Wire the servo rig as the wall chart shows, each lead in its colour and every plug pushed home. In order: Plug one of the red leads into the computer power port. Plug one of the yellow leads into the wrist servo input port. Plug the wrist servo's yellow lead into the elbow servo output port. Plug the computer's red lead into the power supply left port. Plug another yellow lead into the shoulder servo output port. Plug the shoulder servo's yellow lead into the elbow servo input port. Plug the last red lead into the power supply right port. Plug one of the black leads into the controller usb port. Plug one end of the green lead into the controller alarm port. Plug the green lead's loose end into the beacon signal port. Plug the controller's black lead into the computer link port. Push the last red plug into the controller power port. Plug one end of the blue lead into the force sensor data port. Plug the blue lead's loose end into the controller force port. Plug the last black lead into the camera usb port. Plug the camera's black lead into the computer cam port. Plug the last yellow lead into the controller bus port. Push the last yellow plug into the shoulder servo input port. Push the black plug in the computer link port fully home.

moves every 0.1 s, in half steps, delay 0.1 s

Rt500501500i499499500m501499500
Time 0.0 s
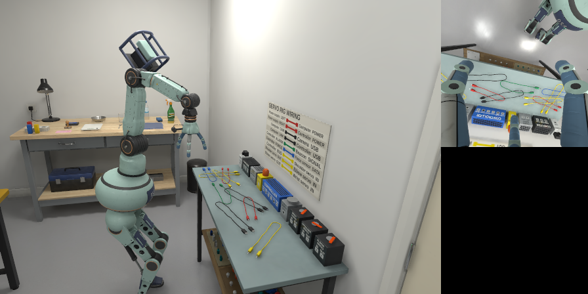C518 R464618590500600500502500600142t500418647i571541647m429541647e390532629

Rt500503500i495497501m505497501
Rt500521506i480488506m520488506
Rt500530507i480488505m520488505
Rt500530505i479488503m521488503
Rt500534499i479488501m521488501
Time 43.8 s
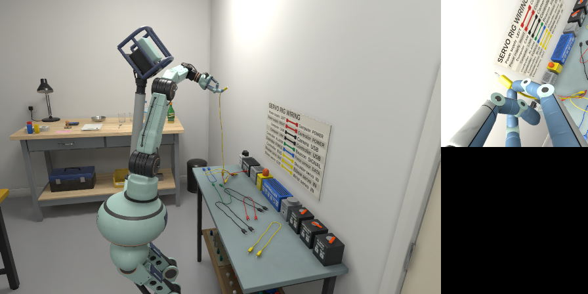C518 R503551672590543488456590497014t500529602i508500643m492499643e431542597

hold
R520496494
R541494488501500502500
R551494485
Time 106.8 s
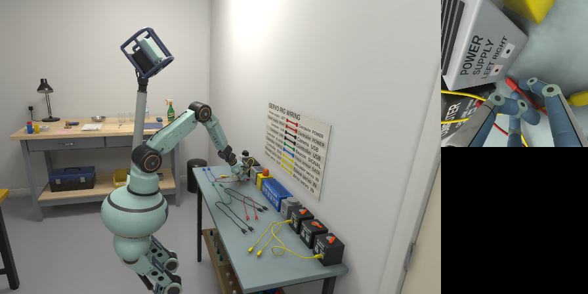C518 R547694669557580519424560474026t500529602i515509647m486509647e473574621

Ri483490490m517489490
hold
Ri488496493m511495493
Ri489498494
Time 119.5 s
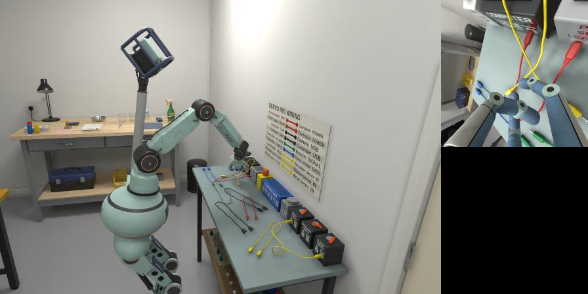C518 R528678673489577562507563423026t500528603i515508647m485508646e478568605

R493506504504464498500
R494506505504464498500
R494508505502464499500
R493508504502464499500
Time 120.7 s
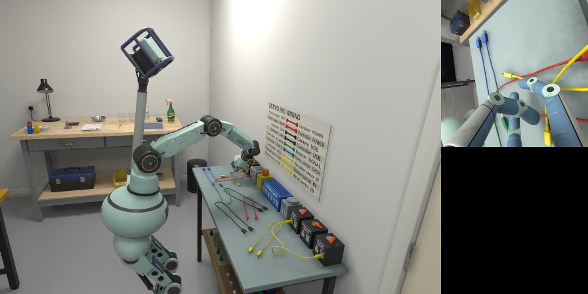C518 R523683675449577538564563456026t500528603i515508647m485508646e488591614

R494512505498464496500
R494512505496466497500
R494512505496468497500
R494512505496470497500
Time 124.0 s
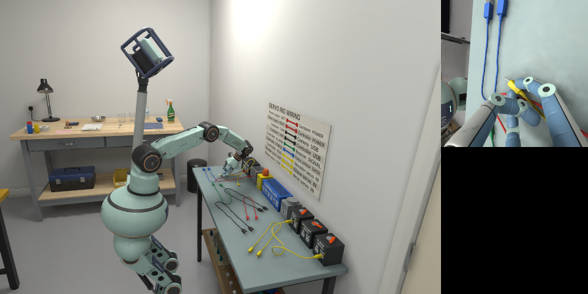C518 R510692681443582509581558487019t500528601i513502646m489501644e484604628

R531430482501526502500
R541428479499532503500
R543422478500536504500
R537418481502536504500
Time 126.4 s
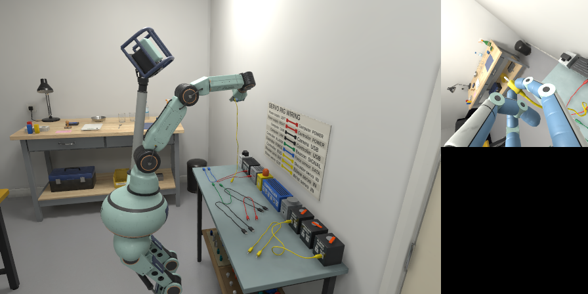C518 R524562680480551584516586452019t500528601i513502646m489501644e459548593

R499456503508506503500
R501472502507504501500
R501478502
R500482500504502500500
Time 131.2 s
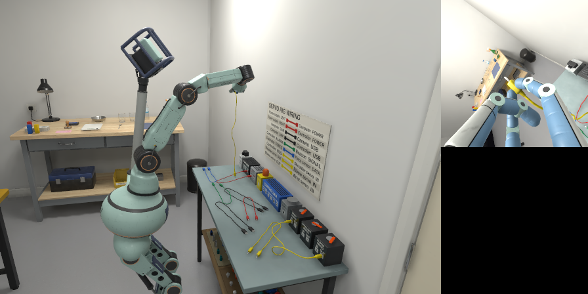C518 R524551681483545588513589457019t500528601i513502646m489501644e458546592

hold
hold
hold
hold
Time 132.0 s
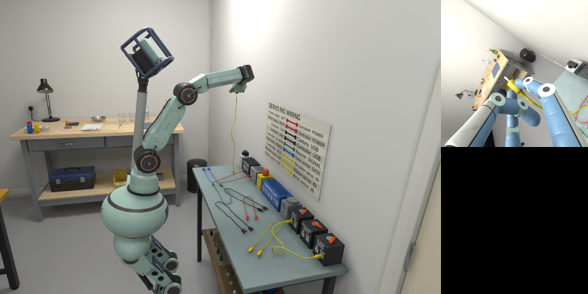C518 R524551681483545588513589457019t500528601i513502646m489501644e458546592

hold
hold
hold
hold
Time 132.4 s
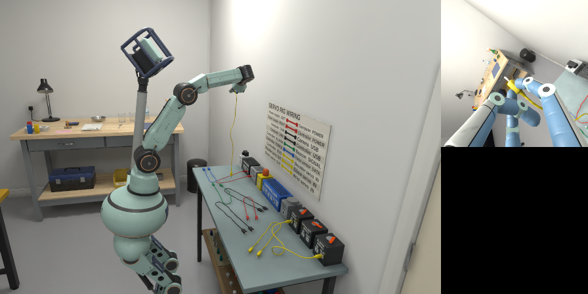C518 R524551681483545588513589457019t500528601i513502646m489501644e458546592

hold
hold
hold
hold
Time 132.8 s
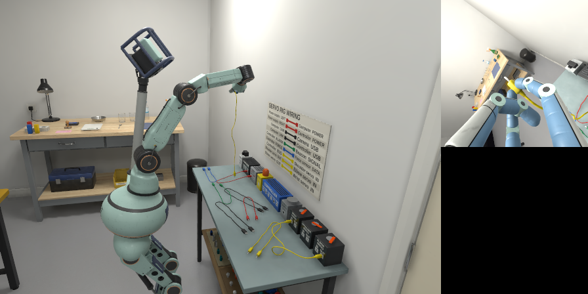C518 R524551681483545588513589457019t500528601i513502646m489501644e458546592

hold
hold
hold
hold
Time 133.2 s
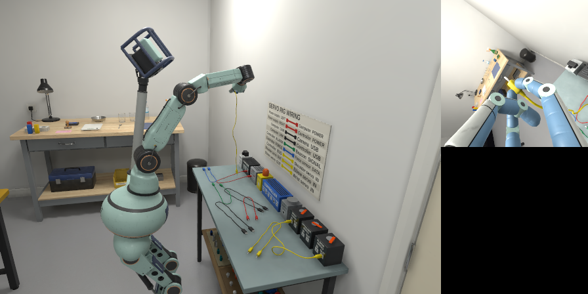C518 R524551681483545588513589457019t500528601i513502646m489501644e458546592

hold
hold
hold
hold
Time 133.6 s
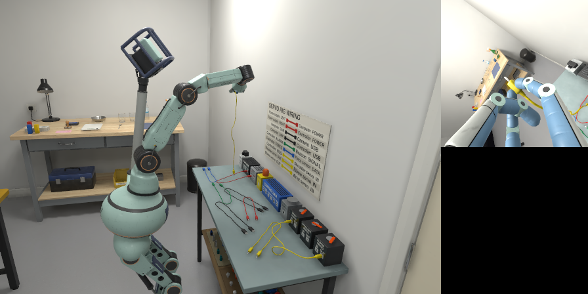C518 R524551681483545588513589457019t500528601i513502646m489501644e458546592

R500484500504502500500
R498468501507506501500
R498466501509506500500
R498474501507504501500
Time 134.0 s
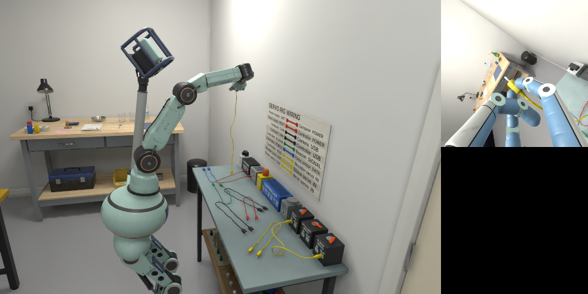C518 R524546681485541590512591460019t500528601i513502646m489501644e457546592

hold
hold
R500500500502500499500
hold
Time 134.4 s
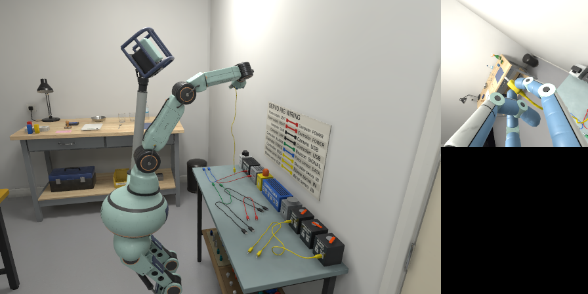C518 R524544681486539591511592462019t500528601i513502646m489501644e456545591

hold
hold
hold
B500498500
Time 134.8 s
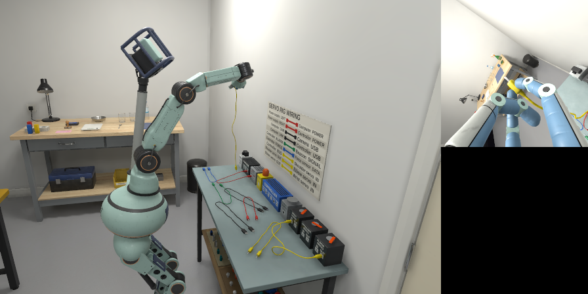C518 R524544681487539591511592462019t500528601i513502646m489501644e456545591

B500494500
B500488500
B500482500
B501476500
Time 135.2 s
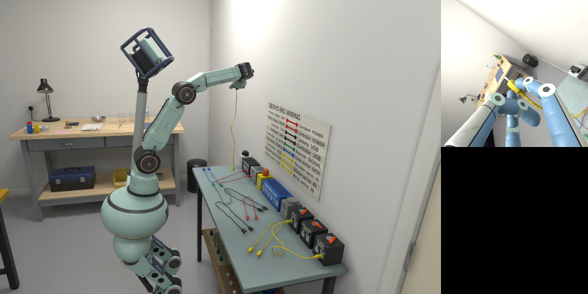C518 R524544678487539591511592462019t500528601i513502646m489501644e456545589

R501498497 B501472500
B501470500
B500467500
B500466500
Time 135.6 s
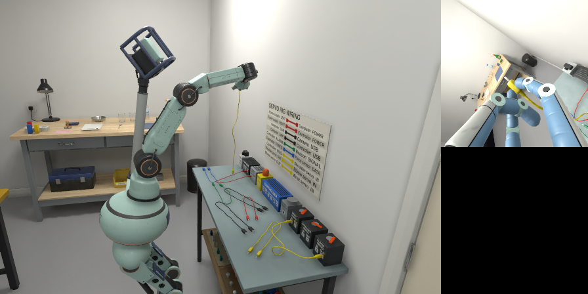C518 R528544666487539591511592462019t500528601i513502646m489501644e460545577

B501466500
B501465500
B501467500
B500470500
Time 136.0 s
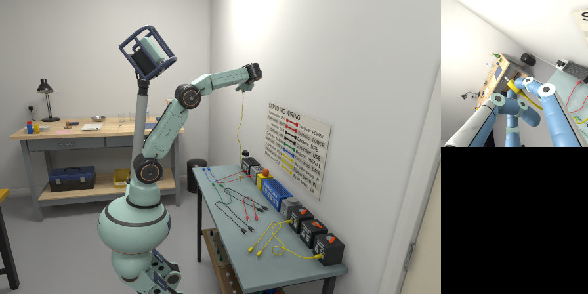C518 R532544651487539591511592462019t500528601i513502646m489501644e464545562

B500474501
B500478501
B501482500
B501488499
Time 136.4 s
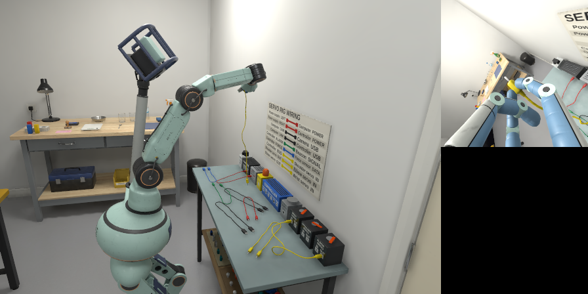C518 R535544640486539591511592463019t500528601i513502646m489501644e467545551

B500494500
hold
hold
hold
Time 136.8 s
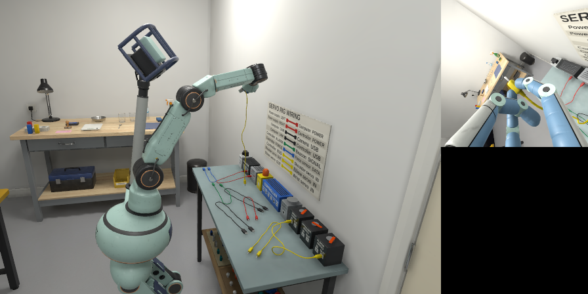C518 R535544638486539591511592463019t500528601i513502646m489501644e468545547

hold
hold
hold
hold
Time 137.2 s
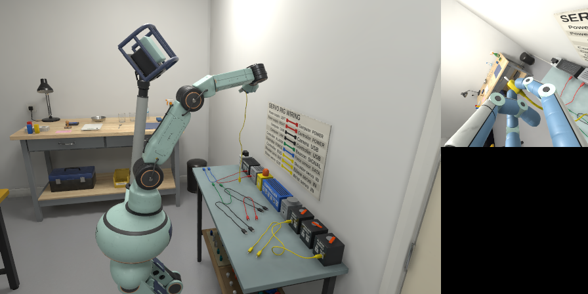C518 R536544638487539591511592463019t500528601i513502646m489501644e468545548

hold
hold
hold
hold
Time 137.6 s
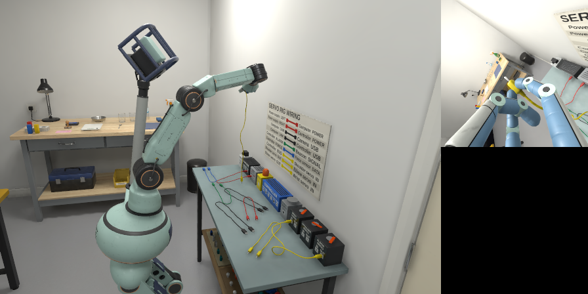C518 R536544638487539591511592463019t500528601i513502646m489501644e468545548

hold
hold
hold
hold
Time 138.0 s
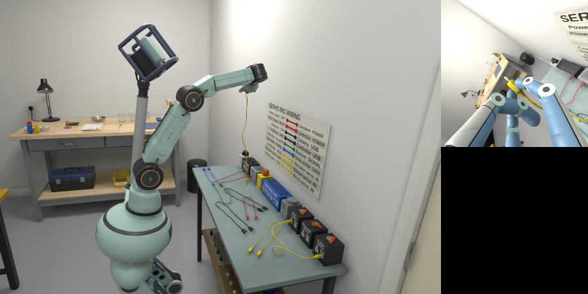C518 R536544638487539591511592462019t500528601i513502646m489501644e468545548

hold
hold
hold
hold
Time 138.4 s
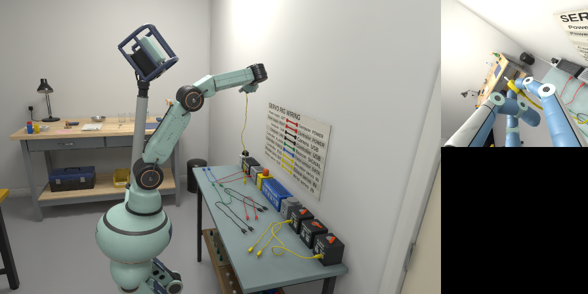C518 R536544638487539591511592462019t500528601i513502646m489501644e468545548

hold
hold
R501500497
R500502487499506503500
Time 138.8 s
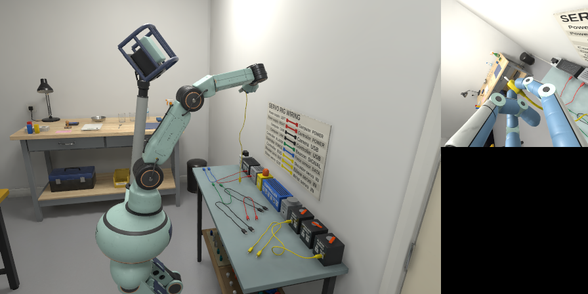C518 R536544638487539591511592462019t500528601i513502646m489501644e468545548

R499504473499514503500
R498502467499516503500
R498502467499516503500
R501504468499516503500
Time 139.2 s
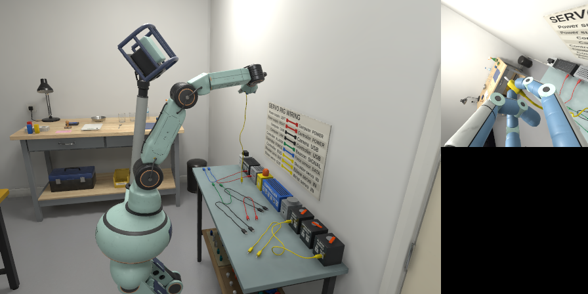C518 R536544632494539592506592462019t500528601i513502646m489501644e462541544

R501504468499516503500
R500504466498516501500
R500504466498516501500
R500504466498516501500
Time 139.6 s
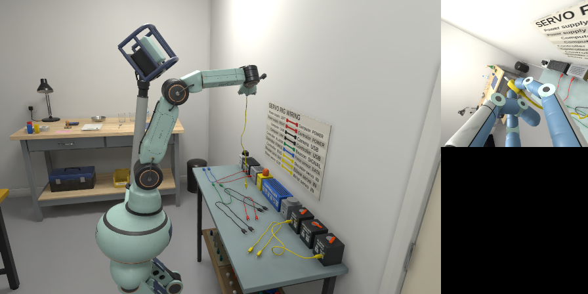C518 R536546625505539592499592461019t500528601i513502646m489501644e453537539

R501504468498516501500
R501504468497516499500
R500504466499518498500
R500504466499518498500
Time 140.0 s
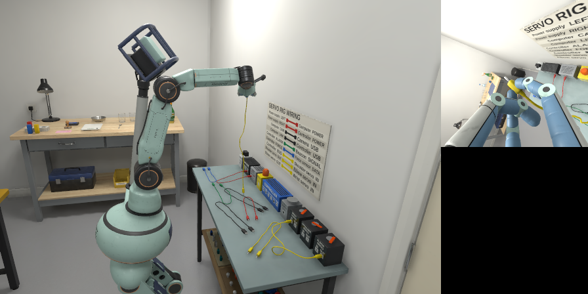C518 R537547617517540590495592461019t500528601i513502646m489501644e445535536

R498504467499516498500
R499504469499516498500
R501504468499516498500
R500504466499516498500
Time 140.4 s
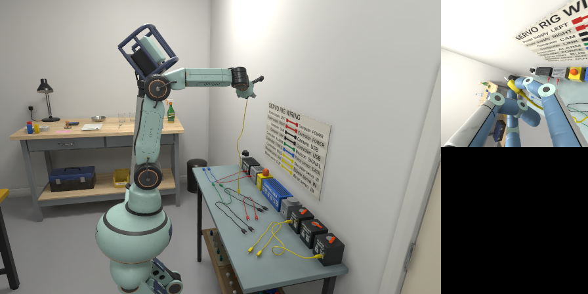C518 R537547610529539588491592462019t500528601i513502646m489501644e437533533

R500506466498516496500
R498512467498514496500
R499520471499510498500
R498528479500506500500
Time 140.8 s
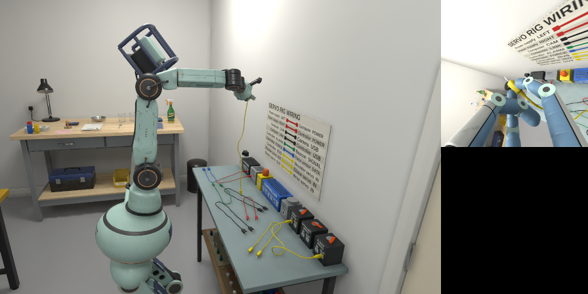C518 R537550602539539584489592463019t500528601i513502646m489501644e429532532

R498532483
R496534484498502501500
R494534480498504501500
R489538465500510500500
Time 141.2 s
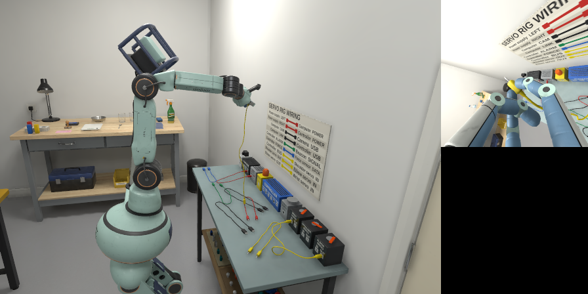C518 R536557598541539583487592463019t500528601i513502646m489501644e426532531

R485542449500516500500
R484544443500520500500
R485546440500522500500
R485548440498522501500
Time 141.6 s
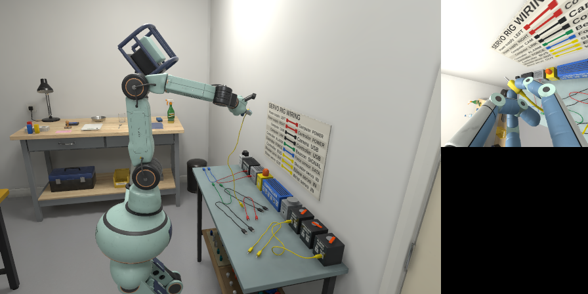C518 R533566587551538577483592466019t500528601i513502646m489501644e417532531

R484548439496522502500
R483550437496524502500
R479552434496524505500
R478558428493526508500
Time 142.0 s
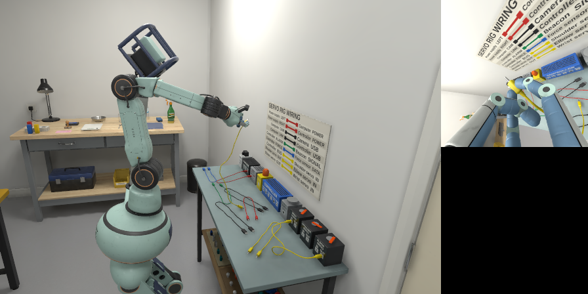C518 R530577572563539567477592468019t500528601i513502646m489501644e406533534

R478562423492526511500
R482566423493526513500
R489568427492526515500
R498570427493526517500
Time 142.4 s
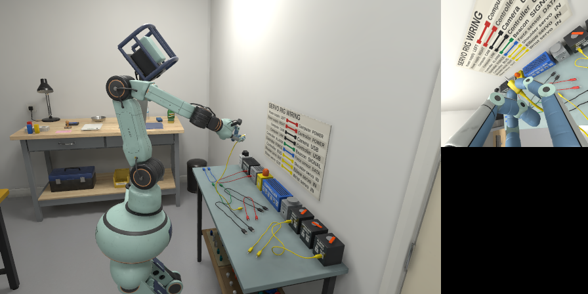C518 R525591555571547552463588470019t500528601i513502646m489501644e400535539

R507572427494526519500
R515574429495524521500
R523572432498520522500
R530574432498518522500
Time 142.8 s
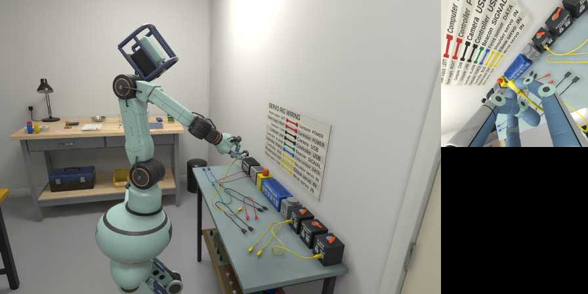C518 R527608539572559537446581476019t500528601i513502646m489501644e406534542

R535574437498518522500
R538574439497516520500
R541572440497512520500
R546574442499512519500
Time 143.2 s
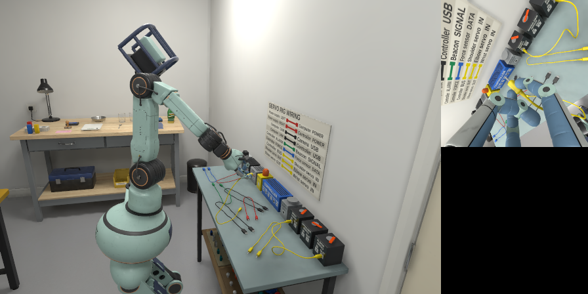C518 R534624525565570528432571482019t500528601i513502646m489501644e425532538

R551572446498510517500
R553574450496508513500
R555574453497508511500
R558572456497506511500
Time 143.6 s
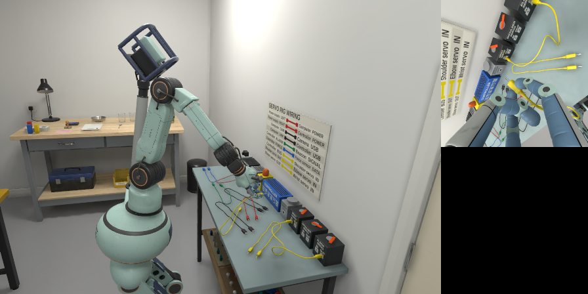C518 R545641513558578523422561486019t500528601i513502646m489501644e447535529

R561572461496504509500
R569570468495502507500
R574566477495500503500
R578564482494498501500
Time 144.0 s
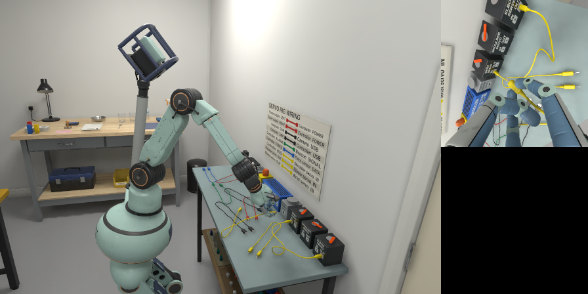C518 R560657504552583520418555486019t500528601i513502646m489501644e468544520

R579562483493498499500
R578562486493498499500
R576560490494498497500
R563554496494498497500
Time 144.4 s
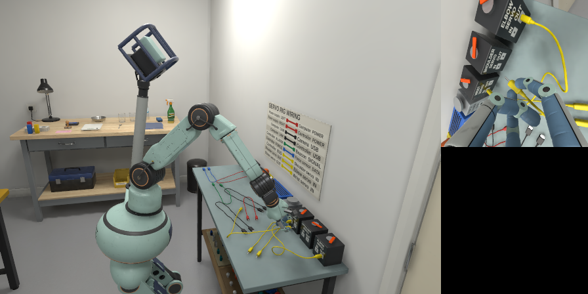C518 R577672500551584517418554482019t500528601i513502646m489501644e485557515

R550548501495498498500
R537538506496498497500
R525530505496498497500
R513514504
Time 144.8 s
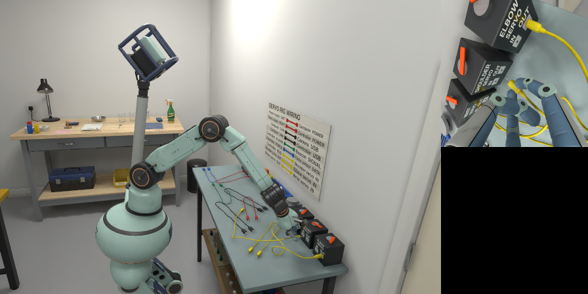C518 R587682500552584515418554478019t500528601i513502646m489501644e495568513

hold
hold
R500500500
R503502501
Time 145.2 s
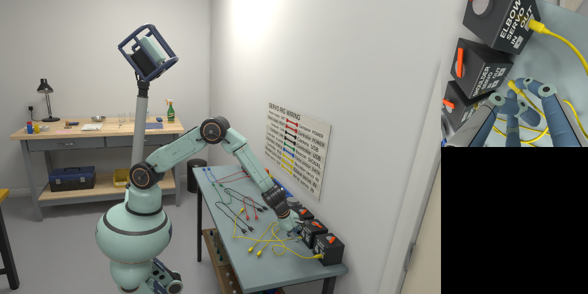C518 R588683500552584515419554478019t500528601i513502646m489501644e497570513

R510514506500498500500
R518524513499496498500
R520520512
R517506507
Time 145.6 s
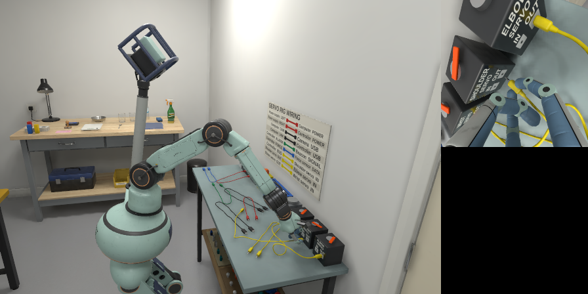C518 R590686502552584515420554476019t500528601i513502646m489501644e499572513

R513500504
R513498504
R508500503
hold
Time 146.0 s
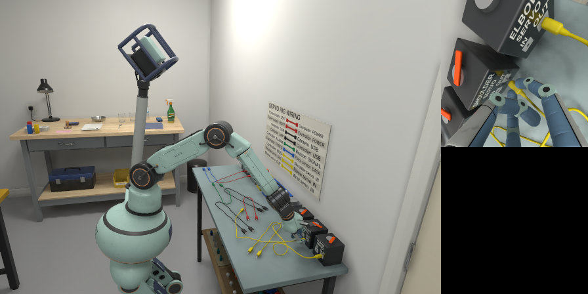C518 R593687503552584515420554476019t500528601i513503646m490502644e500575514

hold
R504500500
R509500500
R512498501
R509496504
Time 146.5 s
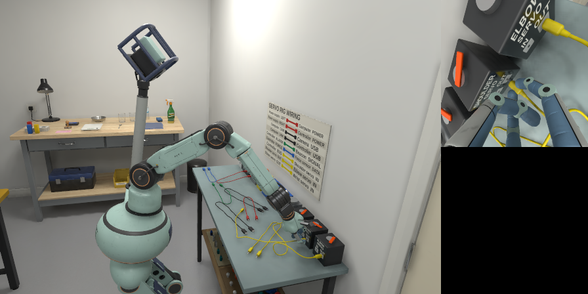C518 R594687503552584515420554476019t500528601i513503647m490503645e501575514

R508498507
R508502507
R510506506
R511508503
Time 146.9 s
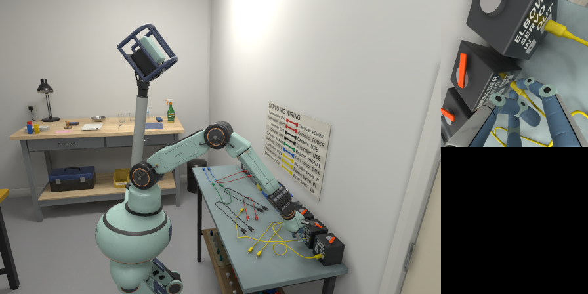C518 R595686504552584515420554476020t500528601i513505647m490504645e501575514

R512504501
R511500499
R511498499
R511498503500500500500
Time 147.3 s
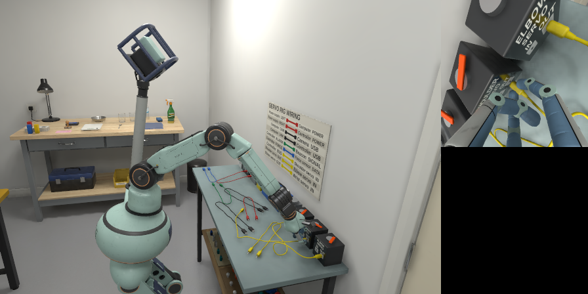C518 R595686504552584515419554476020t500528601i512506647m489505645e501576514

R509498504
R508502507
R510504506
R510506502
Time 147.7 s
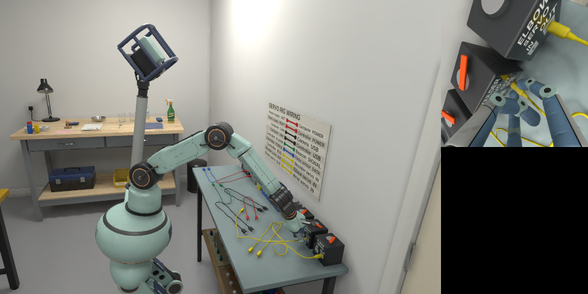C518 R596686504552584515419554476020t500528601i512507647m489506645e501576514

hold
R511502499
R512498501
R511498503
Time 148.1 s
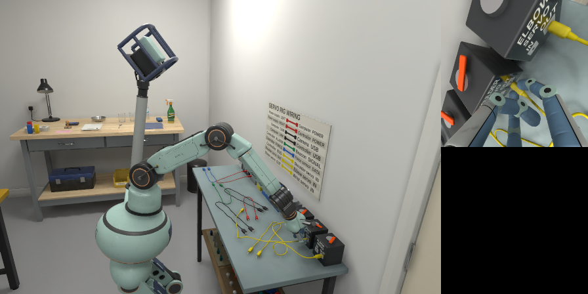C518 R596686504552584515419554476021t500528601i512507647m489506645e501576514

R509500504
R508502507
R510504506
R511506503
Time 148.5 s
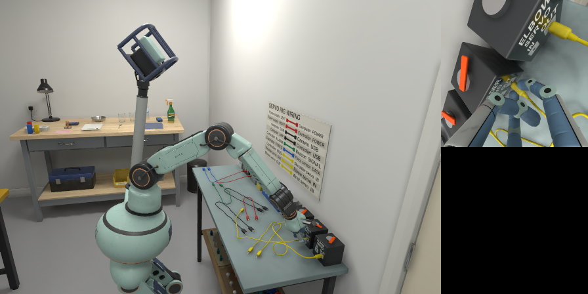C518 R596686504552584515419554476021t500528601i512508647m489506645e501576514

R511506499
R511502499
hold
R511500503
